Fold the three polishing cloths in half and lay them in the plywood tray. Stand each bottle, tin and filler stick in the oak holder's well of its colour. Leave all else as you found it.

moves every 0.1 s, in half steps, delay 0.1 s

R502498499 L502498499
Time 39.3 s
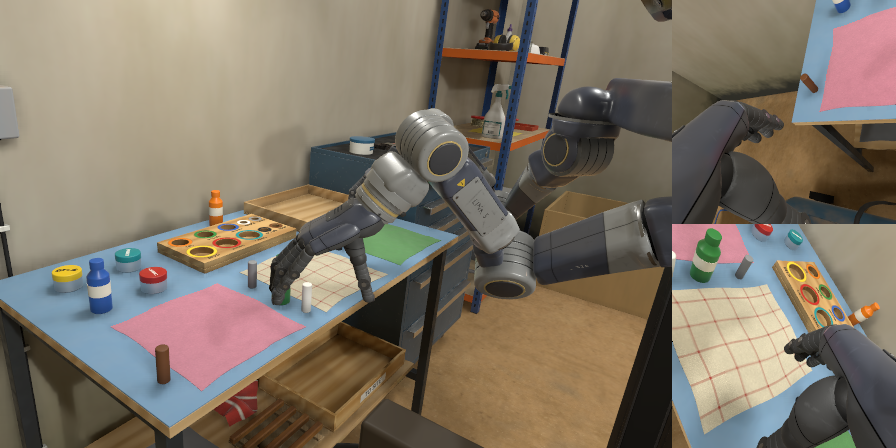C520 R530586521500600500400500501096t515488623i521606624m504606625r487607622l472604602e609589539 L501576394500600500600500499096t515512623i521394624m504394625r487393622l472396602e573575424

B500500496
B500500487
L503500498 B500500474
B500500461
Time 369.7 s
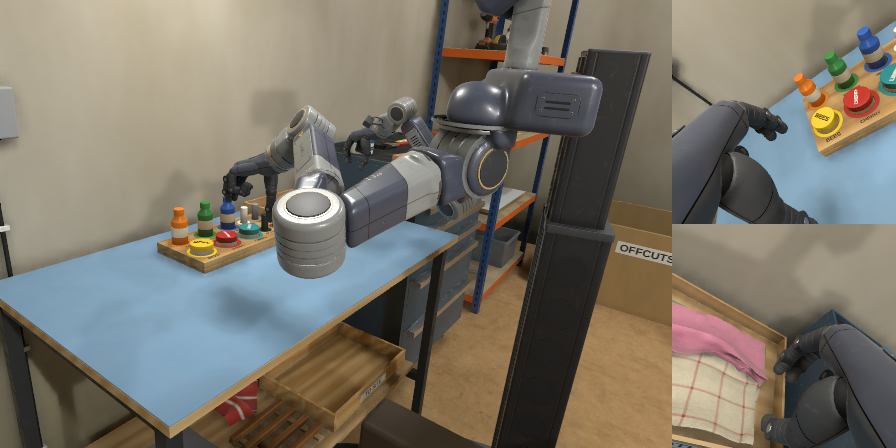C520 R519580620486598514432480570040t514519624i524574625m506574625r490540566l479539560e593594583 L459578488482598511584521450090t515506624i524401626m507401625r490460566l479461559e496555393

done
